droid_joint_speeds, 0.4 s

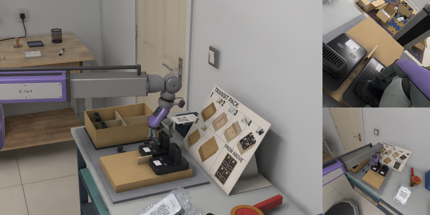R joints 9 89 267 -4 -105 167, 755 -130 109, 34 2 -94, -94 -7 -34, 44, tips 15 18 122, 23 77 123, 6 78 123, -8 31 78, -18 32 70. Torso joints 699. Base. Camera 219 -1667 945, 30 87 -40, 95 -31 2

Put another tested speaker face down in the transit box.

[0.00, 0.00, 0.000, 0.00, 0.00, 0.00, 0.70, 0.000, 0.012, 0.000, 0.000, -0.012, -0.002, 0.000, -0.021, -0.003, 0.000, 0.000, 0.000, 0.000, 0.000, 0.000, 0.000, 0.000, 0.000, 0.000]
